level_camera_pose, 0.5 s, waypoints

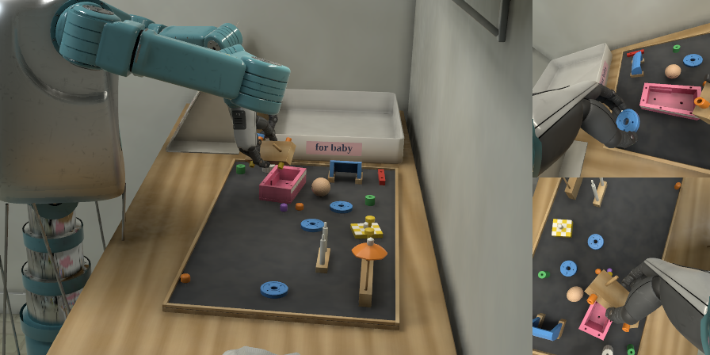R 13 661 1823, 51 67 54, -27 72 -64, 27, tips 15 18 124, 15 75 125, 6 45 63. L -19 668 1985, -12 95 -29, -85 -25 -46, 44, tips 15 -15 124, 24 -74 125, 6 -74 125. Base. Camera 791, 0 37 93, 100 -1 0
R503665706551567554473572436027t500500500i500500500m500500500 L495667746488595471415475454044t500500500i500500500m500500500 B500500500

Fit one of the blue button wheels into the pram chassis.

R503665708551567554473572436012t502520496i502480495 L506654742479583448434449445029t501491499i499503499m500503500
